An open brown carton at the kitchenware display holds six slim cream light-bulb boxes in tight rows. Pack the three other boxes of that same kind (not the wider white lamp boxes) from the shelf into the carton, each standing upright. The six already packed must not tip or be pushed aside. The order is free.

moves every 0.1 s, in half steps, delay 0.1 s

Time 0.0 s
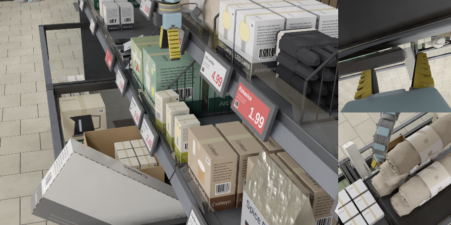C525 R503618601500600500526500403092e457554634

hold
B500495496
B500481486
B500467475
B501459470
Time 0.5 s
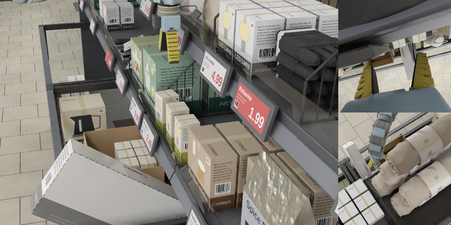C525 R501618586500600500522500402092e457554621

B502462472
B502474481
hold
hold
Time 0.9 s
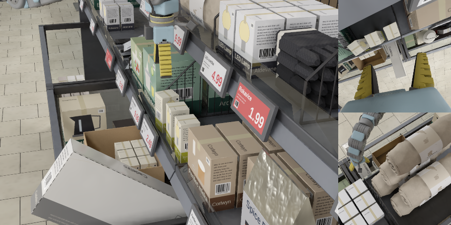C525 R498618564500600500516500401092e455554602

hold
hold
hold
hold
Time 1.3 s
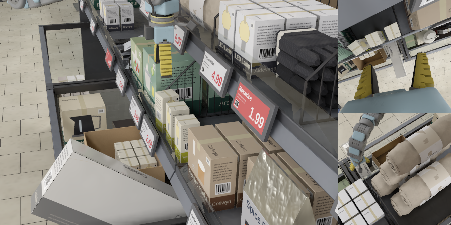C525 R498618566500600500516500401092e456554603

R504506498502498494497e502512506
R502516498502498490500e505528518
R498524498502498490500e501536520
R498524498500498490496e497538514
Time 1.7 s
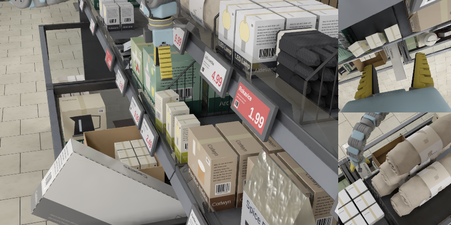C525 R498621565506600502517501402089e456559605

R500534494503498484500e486554505
R500552494505496476496
R498558490505494470500
R502556490505494466496
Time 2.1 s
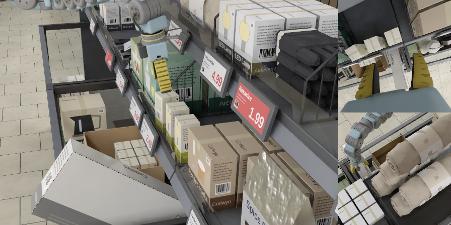C525 R499631563523597506521501402082e450572605

R498560490505494466500
R500558490505494466500
R500552494507496470500
R500544494505496476500
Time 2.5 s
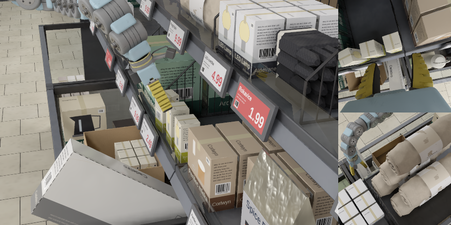C525 R498642561543590512525501403078e443579604

R502526498503498484500
R498512500500500492497
hold
hold
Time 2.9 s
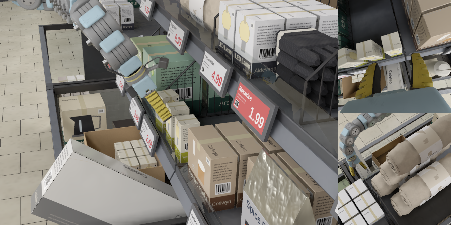C525 R498647561551585514526500403076e438583602

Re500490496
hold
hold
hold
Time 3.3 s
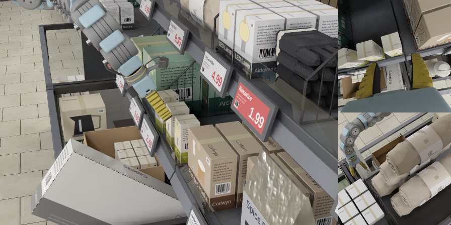C525 R498647561551585514526500403075e438582602

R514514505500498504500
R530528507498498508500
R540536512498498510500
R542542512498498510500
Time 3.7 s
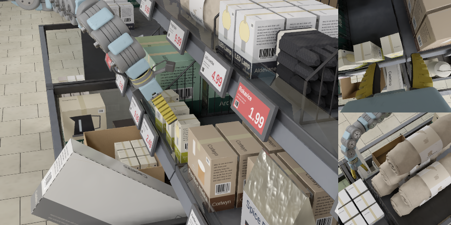C525 R504652562547587514528500404075e443585601

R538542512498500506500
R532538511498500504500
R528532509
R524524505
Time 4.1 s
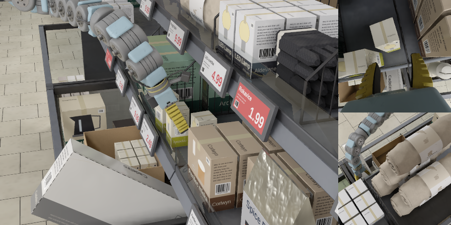C525 R511660565543589513529500404075e448588600

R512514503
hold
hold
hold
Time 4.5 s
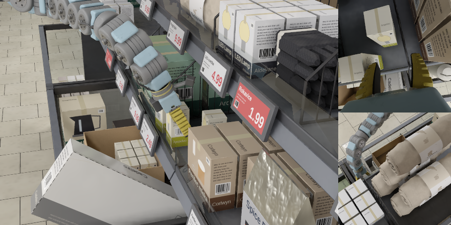C525 R513662565544589513528500404075e449591600

hold
R492482498
R482460495
R474442493e488456507
R472436493
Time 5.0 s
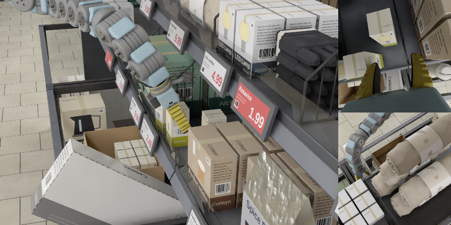C525 R510656565544589513528500404075e447585601

R494444504502500496500
R521464519504500494500
R553492530504500490500
R571522533502500490500
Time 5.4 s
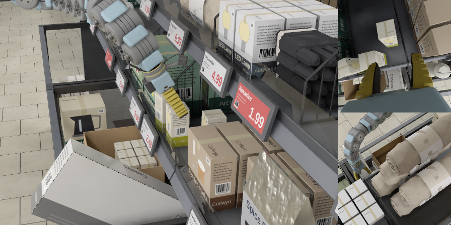C525 R510646566547587514528500404075e447580603

R569542529500500494500
R557546516
R544542510500500498500
R534534507
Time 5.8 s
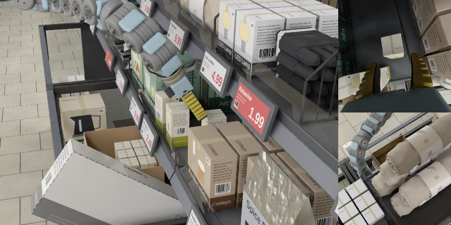C525 R526655572550585515528500404075e454588601

R524528507
R516520505
R508510502
hold
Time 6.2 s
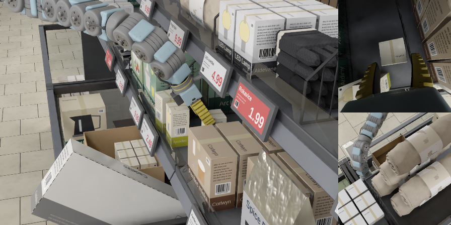C525 R530660574550585515528500404075e454592599

hold
R500502498
hold
hold
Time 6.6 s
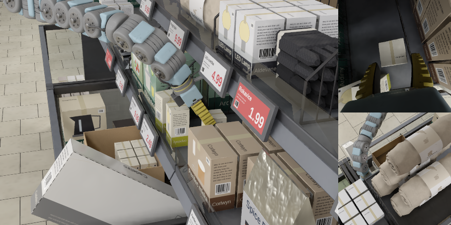C525 R530660574551585515528500404075e453593598

hold
R500500500500500500483
hold
hold
hold
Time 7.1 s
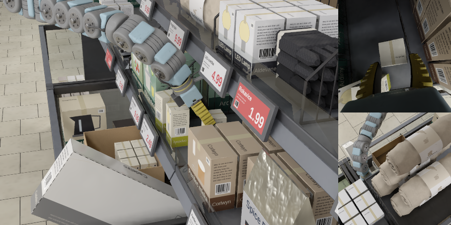C525 R530660574551585515528500404061e453593598

R502500500500500500496
hold
R500500500
R498494496500500498500e494518498
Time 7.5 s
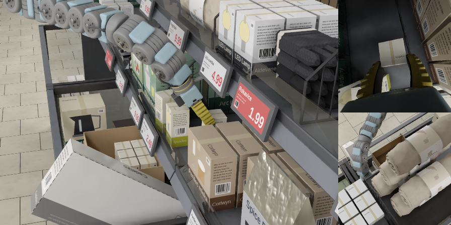C525 R531660574551585515528500404059e453593599

R492488494500500498496e486542499
R486486493502500498508e476544499
R486484493502500496500e480530495
R484478489502500494500
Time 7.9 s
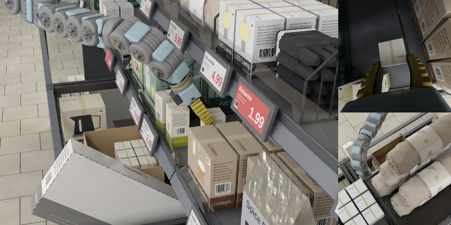C525 R529658573552584515528500404059e449601598

R475462481502500490500
R459446472505500488500
R453440468505500486500
R451436468505498486500
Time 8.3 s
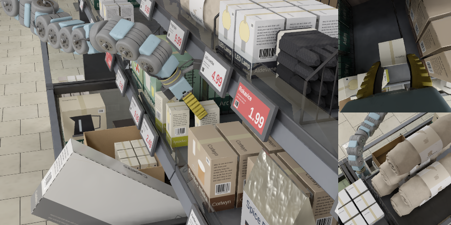C525 R521648568558580516527500404060e439606594

R435448465505498488500
R419468467504500492500
R407490470
R403498474
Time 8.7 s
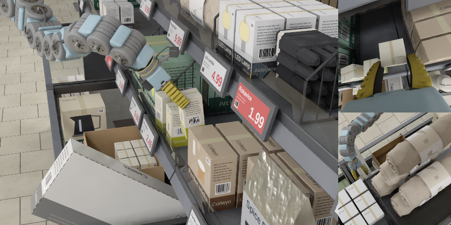C525 R506638561564575517527499404060e424609587

R399510480
R398518490
R409530514502500502500
R422544539502500504500
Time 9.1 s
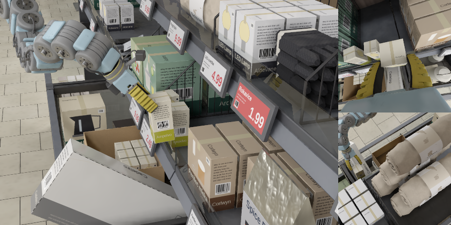C525 R486640558564575517526499404060e410616584

R439552561500498504500
R453556572500498504500e428546537
R463558576502500506500e420528535
R456560588500500506500e414524544
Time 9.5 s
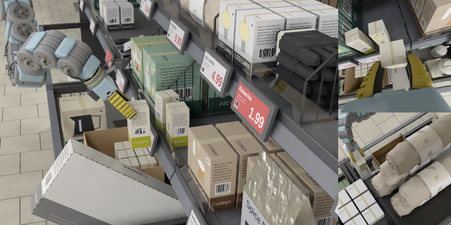C525 R473650569562576516527499404060e396629591

R454570602500498508500e422536553
R458564592500498506500e440542549
R465554579502498504500
R463556576502498504500
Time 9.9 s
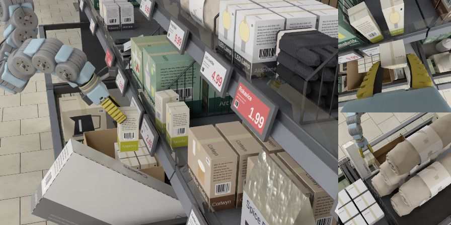C525 R463665590558580515526499404060e377638603

R463556576500500504500
R461556576500500504500
R463554576500500504500
R463554576500500506500
